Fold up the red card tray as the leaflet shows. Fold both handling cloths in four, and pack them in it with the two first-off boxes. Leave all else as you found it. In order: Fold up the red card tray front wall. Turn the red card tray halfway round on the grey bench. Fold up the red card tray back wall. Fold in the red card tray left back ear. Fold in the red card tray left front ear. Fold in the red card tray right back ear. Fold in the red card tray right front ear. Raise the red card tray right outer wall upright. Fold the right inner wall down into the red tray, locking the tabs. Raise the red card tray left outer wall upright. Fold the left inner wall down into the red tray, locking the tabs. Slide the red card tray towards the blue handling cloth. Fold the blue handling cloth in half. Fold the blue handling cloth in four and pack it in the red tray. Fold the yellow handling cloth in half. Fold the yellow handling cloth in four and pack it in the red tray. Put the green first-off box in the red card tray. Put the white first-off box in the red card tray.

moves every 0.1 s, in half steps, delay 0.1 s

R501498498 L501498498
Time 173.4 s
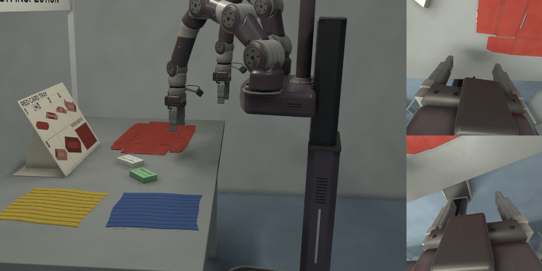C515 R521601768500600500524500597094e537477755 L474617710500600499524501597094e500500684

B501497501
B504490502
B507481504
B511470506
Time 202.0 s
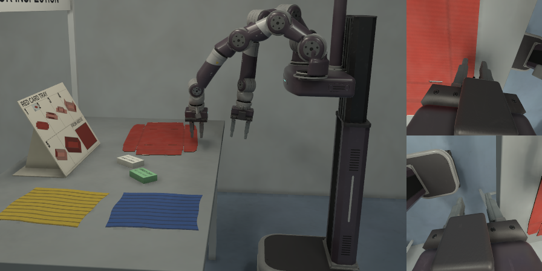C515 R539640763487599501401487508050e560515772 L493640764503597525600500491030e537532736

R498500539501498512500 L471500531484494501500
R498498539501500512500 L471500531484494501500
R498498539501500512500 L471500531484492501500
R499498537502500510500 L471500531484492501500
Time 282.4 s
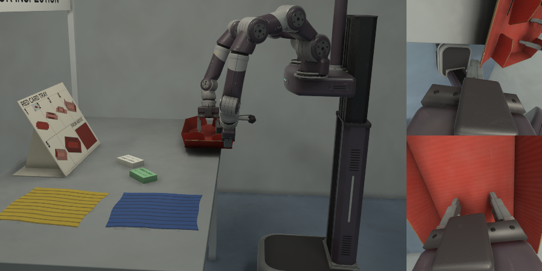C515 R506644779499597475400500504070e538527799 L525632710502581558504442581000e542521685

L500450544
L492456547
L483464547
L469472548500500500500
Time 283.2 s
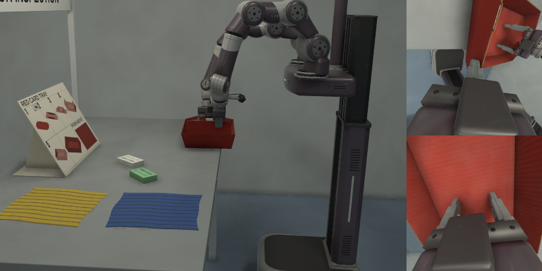C515 R506644779499597475400500504070e538527799 L515618728503583555504445583000e541507701

L461494542491498500500
L471496535495500502500
L481498527497500503500
L491498516
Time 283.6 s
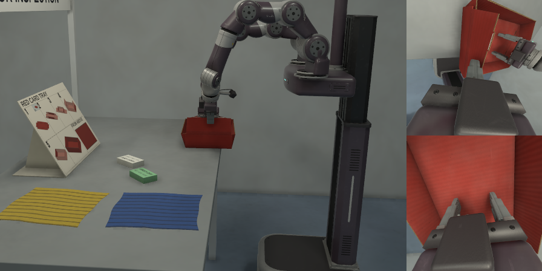C515 R506644779499597475400500504070e538527799 L507617736502586550504450586000e538506709

hold
L499498502500500500500
hold
L501500503
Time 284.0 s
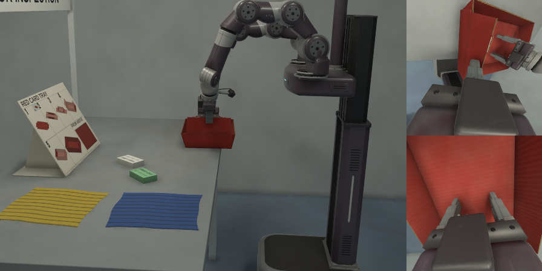C515 R506644779499597475400500504070e538527799 L507617737502587550504450587000e538506711

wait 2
L502502501489500499500
L501504503476500500500
L500506504469500501500
L500506504466500502500
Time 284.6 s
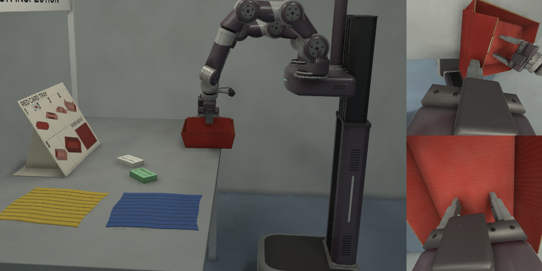C515 R506644779499597475400500504070e538527799 L507617737502590543504457590000e538504714

L500506504466500502500
L499506506471500502500
L500504504482500501500
hold
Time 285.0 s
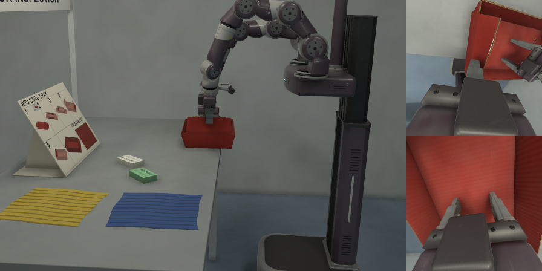C515 R506644779499597475400500504070e538527799 L507619738501598520504480598000e539501723

hold
hold
L499502502500500500540
L499504502500500500540
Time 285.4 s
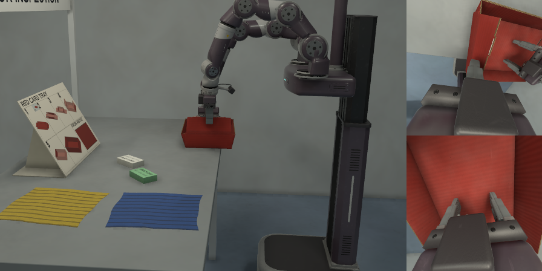C515 R506644779499597475400500504070e538527799 L507619738501598517504483598000e538501724

L500512509504500500539
L500518515511500501500
L501526516513500500500
L500530513513500500500
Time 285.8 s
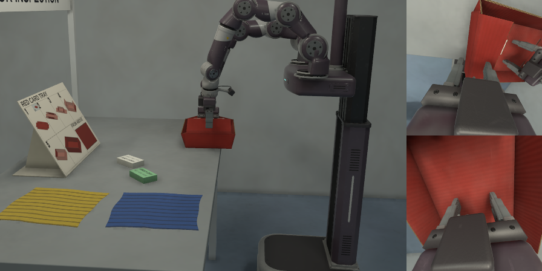C515 R506644779499597475400500504070e538527799 L507621739501598521504479598048e538503724

L499532511513500500500
L499530506509500500500
L501530503
L501530503497500501500
